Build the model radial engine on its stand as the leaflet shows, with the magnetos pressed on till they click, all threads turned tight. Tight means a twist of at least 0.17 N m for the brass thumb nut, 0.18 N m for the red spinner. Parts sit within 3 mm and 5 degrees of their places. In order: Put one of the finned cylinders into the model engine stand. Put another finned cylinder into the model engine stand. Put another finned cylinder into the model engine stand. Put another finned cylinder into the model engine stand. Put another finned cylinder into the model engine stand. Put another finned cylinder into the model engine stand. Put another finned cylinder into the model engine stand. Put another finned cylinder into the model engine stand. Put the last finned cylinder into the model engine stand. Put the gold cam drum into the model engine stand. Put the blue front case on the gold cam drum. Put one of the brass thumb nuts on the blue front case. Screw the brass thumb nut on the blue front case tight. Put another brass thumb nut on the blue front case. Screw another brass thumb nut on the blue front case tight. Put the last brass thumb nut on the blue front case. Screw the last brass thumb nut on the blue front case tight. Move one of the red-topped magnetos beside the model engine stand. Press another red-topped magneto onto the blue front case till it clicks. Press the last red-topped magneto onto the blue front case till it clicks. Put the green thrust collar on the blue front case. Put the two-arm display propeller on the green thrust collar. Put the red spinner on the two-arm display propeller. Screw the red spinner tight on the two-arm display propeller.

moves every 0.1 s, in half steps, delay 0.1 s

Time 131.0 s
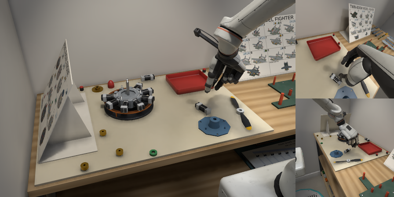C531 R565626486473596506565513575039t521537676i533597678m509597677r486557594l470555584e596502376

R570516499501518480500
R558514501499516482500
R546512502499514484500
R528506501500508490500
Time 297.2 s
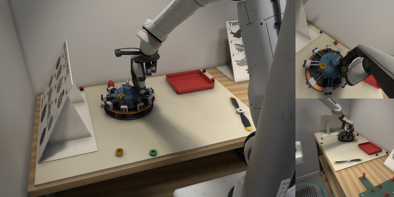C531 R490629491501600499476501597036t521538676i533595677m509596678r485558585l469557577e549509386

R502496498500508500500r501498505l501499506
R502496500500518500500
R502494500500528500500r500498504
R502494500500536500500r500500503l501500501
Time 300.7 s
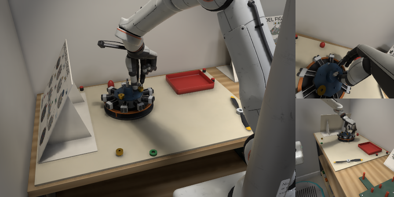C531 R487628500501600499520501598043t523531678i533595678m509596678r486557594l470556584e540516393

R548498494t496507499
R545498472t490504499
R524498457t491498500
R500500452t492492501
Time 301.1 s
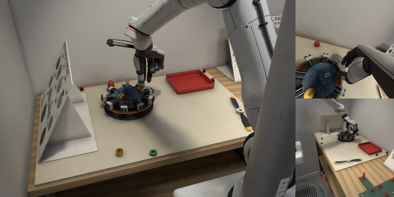C531 R495627501500600499521501598027t526547675i533595678m509596678r486557594l470556584e544513391

R478502463t495489502
R463502478t499489502
R462502500t503491502
R465502520t505495501
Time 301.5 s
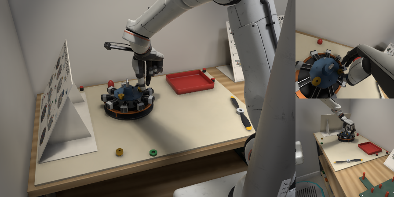C531 R492627494501600500520500598036t515539676i533595678m509596678r486557594l470556584e544512388

R484500535t505500500
R504498540t505503500
R528498533t503505499
R545498520t500507499
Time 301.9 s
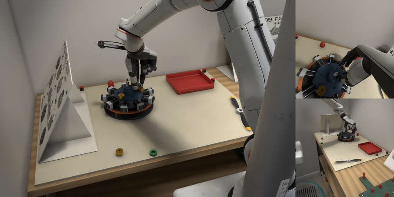C531 R487628500501600499520501598044t523530678i533595678m509596678r486557594l470556584e540516393

R548498494t495508499
R545498472t490506499
R526498457t487498500
R502500452t490492501
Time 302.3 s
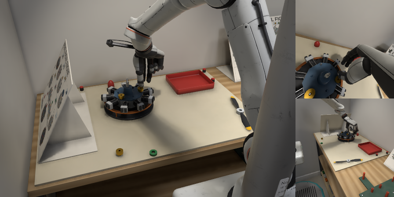C531 R495628501500600499521501598027t527547675i533595678m509596678r486557594l470556584e544513392

R478504461t493489502
R465502474t498489502
R475502487
Rt504496501
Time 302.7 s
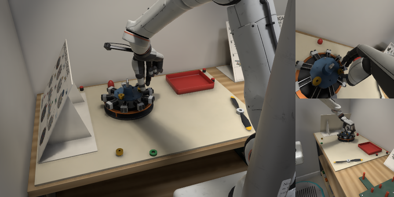C531 R492628494501600500520500598037t515538676i533595678m509596678r486557594l470556584e544512388

Rt504501500
Rt504503500
hold
R502502502
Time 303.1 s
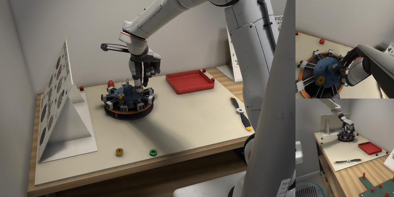C531 R491628493501600499520501598038t520536677i533595678m509596678r486557594l470556584e543512388

R500506506t501501500
R494504510
R488500507
R493500488t502504499
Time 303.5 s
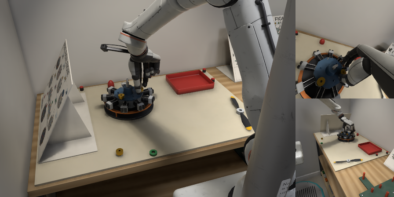C531 R490629494501600499520501598040t520534677i533595678m509596678r486557594l470556584e542513389

R505498472t502505499
R541496486
R568498511t500500501
R547500530t500499500
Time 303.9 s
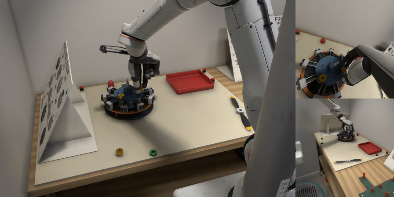C531 R492629492501600500520500598035t522539676i533595678m509596678r486557594l470556584e544511387

R507498532
R485498511
R486498489
R485496481
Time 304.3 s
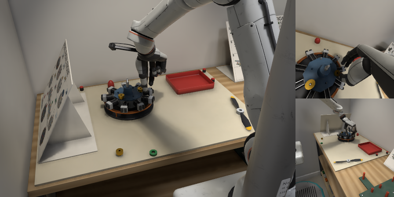C531 R497629497501600499520501598037t519537676i533595678m509596678r486557594l470556584e545512390

R479496483t503499501
R476498491t504499501
R476498497t505501501
R476498505t506502500
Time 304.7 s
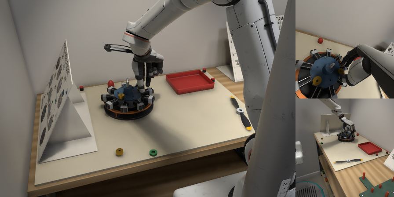C531 R493629494501600499520501598038t518536677i533595678m509596678r486557594l470556584e544512389

R480496507t505504500
R491498488t504505499
R507498470t502505499
R543496484t499502499
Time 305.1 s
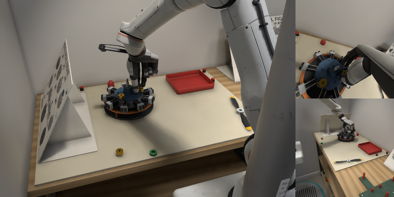C531 R489629494501600499520501598037t524537677i533595678m509596678r486557594l470556584e542513389

R567496513t498499500
R545500532t497499500
R505500532
R485498511t499499500
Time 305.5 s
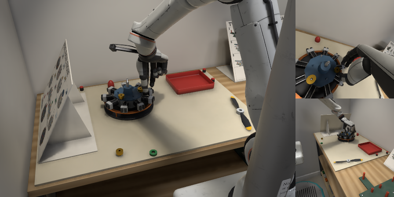C531 R498629495500600499520501598036t522538676i533595678m509596678r486557594l470556584e546511388

R487498487
R485496481
R481496483t504499500
R476498491t505499501
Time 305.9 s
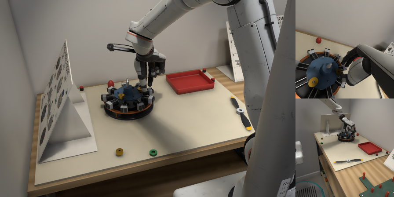C531 R495629495501600499520501598036t518538676i533595678m509596678r486557594l470556584e545512389

R476498497
R476498505t506502500
R480496507t505504500
R491498488t504505499
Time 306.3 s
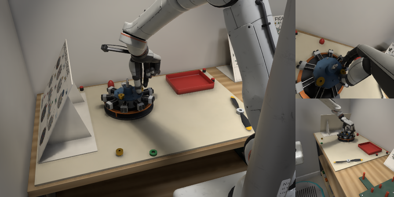C531 R490629494501600499520501598040t521534677i533595678m509596678r486557594l470556584e542513389

R507498470t501505499
R543496484t498501499
R567496513t497499500
R545498532
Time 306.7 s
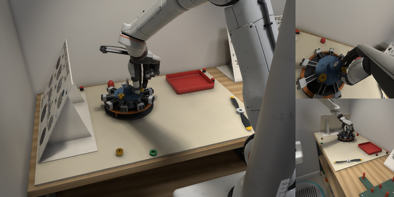C531 R492629491501600500520500598035t524539676i533595678m509596678r486557594l470556584e544511387

R505500532
R486498509
R487498487
R485496481
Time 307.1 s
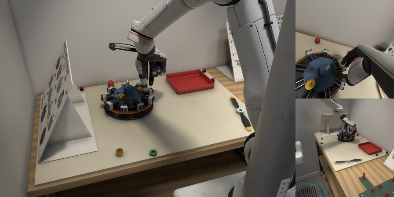C531 R496629497501600498520501598037t519537676i533595678m509596678r486557594l470556584e545512390

R481498485
R476498491t504499500
R474498497t505500500
R476496505t506502500
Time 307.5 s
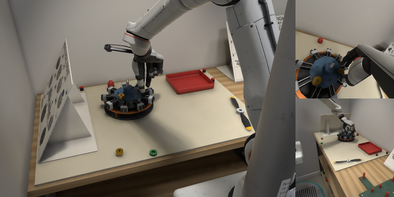C531 R493629494501600499520501598038t518536677i533595678m509596678r486557594l470556584e544512389

R482496507t506504500
R491498488
R505498470t502505500
R543496486t499502500
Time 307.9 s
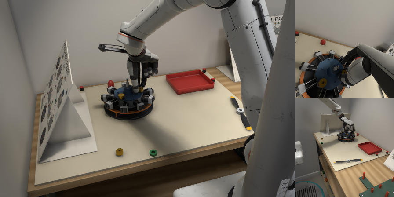C531 R489629494501600499520501598037t524537677i533595678m509596678r486557594l470556584e542513389

R570498509t497500500
R553500514t497499500
R520498505
R502496498
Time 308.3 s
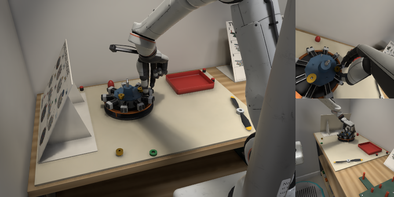C531 R499629493500600499520501598035t522539677i533595678m509596678r486557594l470556584e546511387

hold
Rt500502500i500499501m500498501
R498498498500488500500t500503499i500501500m500499500
R492498496500474500500t500511498i500497500m500496499r500501497l500500498
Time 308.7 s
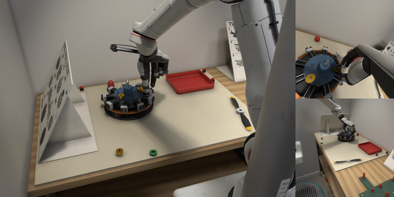C531 R499629493500600499520501598035t522539677i533595678m509595678r486557594l470556584e547511387

R488498493500464500500t500502500i500499500m500499500r500501500l500500501
R486498491500458500500t500506499i500495499m500496499r500501498l500500499
R486498491500456502500t499495501i500499500m500500501r500500502l500500501
R484498491500458502500
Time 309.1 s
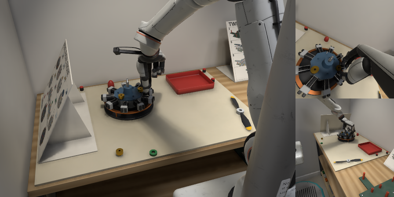C531 R496629492501600499495501600027t522545676i533593678m509592678r486558593l470556584e549509386

R488498493500464502500
R490498496500468502500t500498500
R494498496502474502500
R494498496502480502500
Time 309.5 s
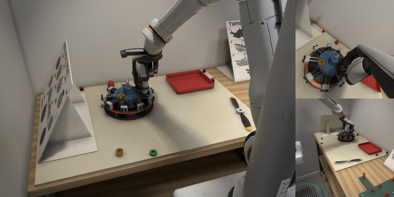C531 R493629491501600499467502594030t521541677i534592678m509592678r486557594l469556584e551509386

R494498496500484502500
R496498496498486502500
R498498496498488502500
R498498498500492500500
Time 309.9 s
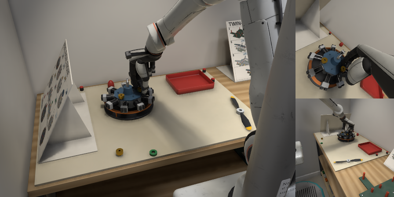C531 R491629491501600499454501589031t521541676i534592678m509592678r486557594l469556584e552509387

R500498498500496500500
hold
hold
hold
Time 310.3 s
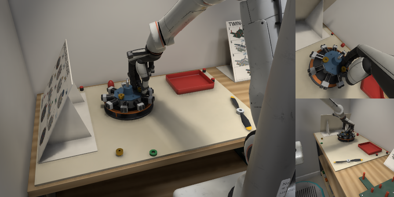C531 R490629490501600499450501587031t521541676i534592678m509592678r486557594l469556584e552509387

Rt500504500i500496500m500494499
hold
Rt500504500i500495500m500495500
Rt500504500i500495500m500496500
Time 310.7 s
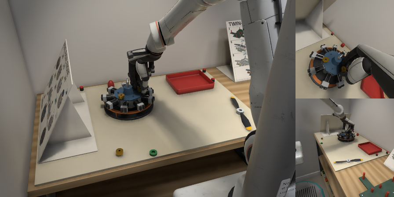C531 R490629490501600499450501587023t521544676i534589678m509587677r486557594l469556584e552509387

Rm500501500
Rt500503500i500495500m500501500
Rt500501500i500495500
Rt500504499i500498499m500497499r500500499
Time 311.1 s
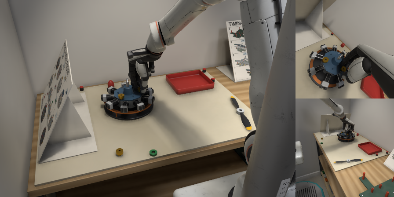C531 R490629490501600499450501587018t521547677i534584678m509588678r486557594l469556584e552509387

Rt501515495i498494497m500492497r500500496l501500497
Rt502523492i498490495m499489495l501501496
R502498498500506500500t502519494i498491497m499492497r500500496
R502498498500516500500t502520493i498490496m500491496r500500496l501501496
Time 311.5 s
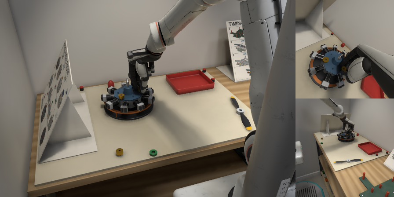C531 R490630490501600499451502587013t521550676i534583677m508585677r486557590l470556581e552509387

R502496498500524500500t503521493i498489497r500500496
R502496498500526500500m500490496r499500496l501501497
R502498498500528500500t504526490i497486495m499488495r499501496l500501497
R502498498500534500500t504529489i497485494m499486494r500501496l500501497
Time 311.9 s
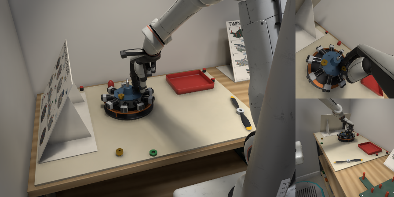C531 R491630490500600498467502594013t521550675i534583678m509585677r486557586l470557577e551509386

R502498498502538498500r500501496l500501497
R502498498502542498500r500501497l500501497
R502496498500550500500r499502498
R502496500500554500500
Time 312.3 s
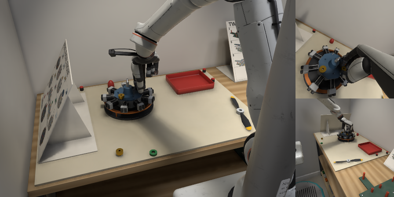C531 R490630490500600499497501600012t521551675i534583677m509585677r486558581l469559573e547510386

R502498500500556498500r499502499
R502496498500554498500
R502496498500554498500
R502498498498554498500
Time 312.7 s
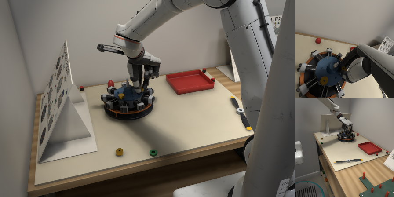C531 R490629491500600500538500592012t521550676i534583677m509585677r485560580l469559573e541513388

R502498498498554500500
R502496498500540500500
hold
hold
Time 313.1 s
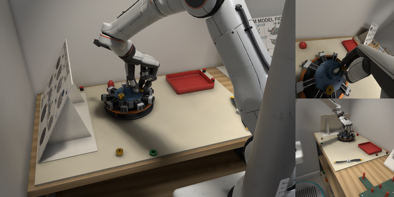C531 R490629491500600500567500574012t521550675i534583677m509585677r485560580l469559573e534518393

R504498498498500500500t505527490m500488495r500501499
Rt502513496i498493498m500494498
Rt499500500i500501500m499500500r500499500
Rt500499500m500501500r500499500
R502498496t500499500i500501500m500502500
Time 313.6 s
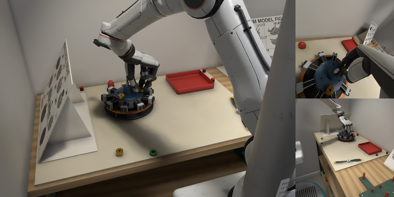C531 R490629491501600499567500574015t521549676i535584678m508586677r486560580l469559573e533519394

Rt500499500i500502500
Rt500497500i500503500m500503500
Rt500493500i499507500m500506500r500499502l500499502
Ri499507500m500506500r500498509l501497507
Rm500503500r500500507l500498505
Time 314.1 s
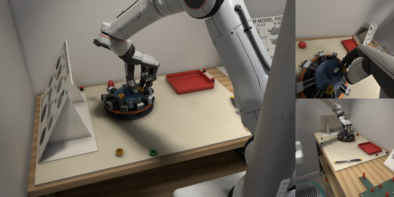C531 R490629490501600499567500574026t521544676i534590678m509591678r486559581l469558574e533519393

Ri500501500r500499504
R504498500500490500500t500499501r500500503l501498504
R504498500500478500500
R504496498500466500500r500500503l501498504
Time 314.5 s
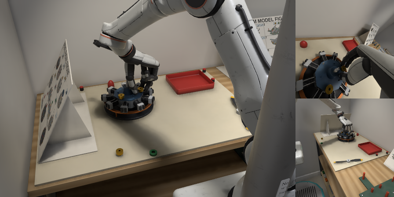C531 R490630490501600499563500578031t521541676i534593678m509593678r486558589l469555580e534518393

R502496498502454500500r500500503l501500502
R504496498502448502500r500500503l501501502
R504498498500446502500l500501502
R504498500500444502500r500499502
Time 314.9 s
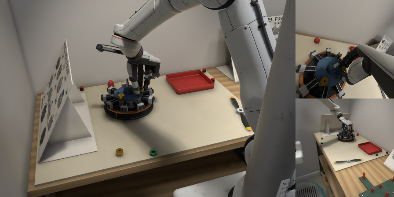C531 R491629490501600499532501595031t521540677i534593678m509593678r486558593l470555584e540514389

R504496500502444502500r500499501
R504496498502444502500
R504496496500448502500
R504498498500454502500
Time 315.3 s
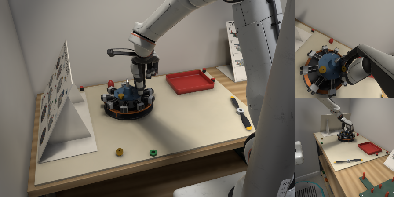C531 R490630490501600499489501599031t521541677i534593678m509593678r486557594l469555585e547510386

R504496500500462502500
R504496500500470502500
R504496500500476502500
R504498500500480502500
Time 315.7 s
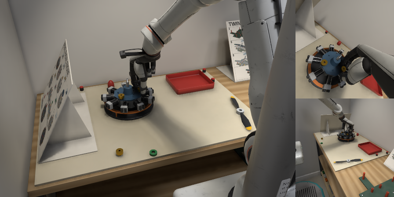C531 R491629490501600499463501593031t521541677i534593678m509593678r486557594l469555585e550509386

R502498500500484502500
R502498498500488502500
R502498498500490500500
R502498498500494500500
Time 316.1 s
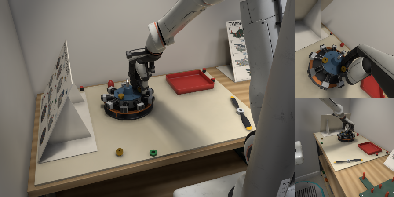C531 R491629490501600499452501588031t521541677i534593678m509593678r486557594l469555585e552509387

hold
hold
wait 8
Rt501505500i500496500m500496500
Rt501506500i500495500
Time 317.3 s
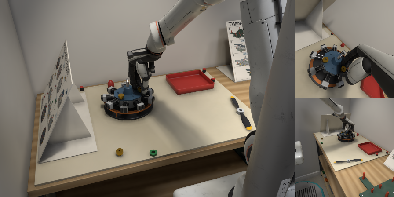C531 R491629490501600499451501587031t521541677i534593678m509593678r486557594l469555585e552509387

Rt500506500i500495500m500496500
Rt500505500i500495500m500496500
Rt500505500i500495500m500496500
Rt500500499i500495500m500496500
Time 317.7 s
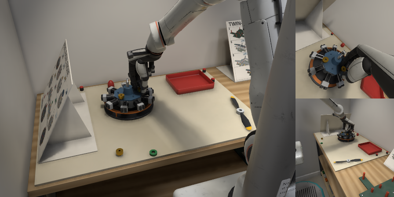C531 R491629490501600499451501587020t521547677i534587678m509588678r486557594l469555585e552509387

Ri499500499m500496500
Rt501512496i499495498m500497498r500500499l501500499
Rt502525492i498489496m500492496r500500496l501501496
Rt503532489i498485495m500489494
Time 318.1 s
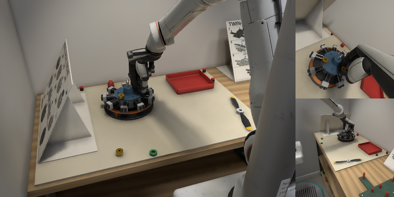C531 R490629491501600499451501587017t521547676i534586678m509585678r486557594l470555584e552509387

R502498498500504500500t503524492i498488496m500490496r500500496l501501496
R502498498500514500500r500500496l501501496
R502498498500522500500t503525492i497488496r500500496
R502498498500526500500t503528490i497486495m499488494r500501496l500501497
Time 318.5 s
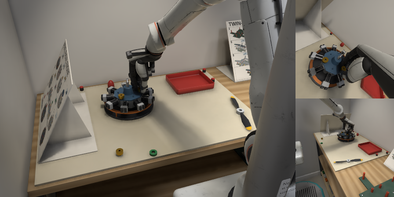C531 R491629490501600499455501589014t521550676i535585678m509585677r486557588l470557579e551509387

R500498498500526500500t504531489i496484495m499486494r500501496l500501497
R500498498500532500500t504532487i496483494m499485493r500501496l500501497
R500498498500538500500r499501496l500501497
R500498500502542498500t503531488m499486494l500501497
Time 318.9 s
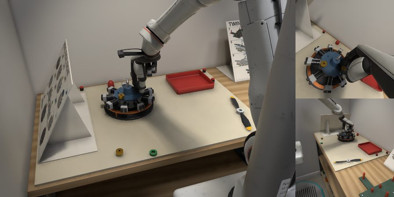C531 R491629490500600498475502597013t522551676i534585678m509585677r486558583l470558575e550509386

R500498500500548498500r499502498
R500498500500552500500
R500498500500554498500
R500498500500554498500t501531488m500488494r500502499
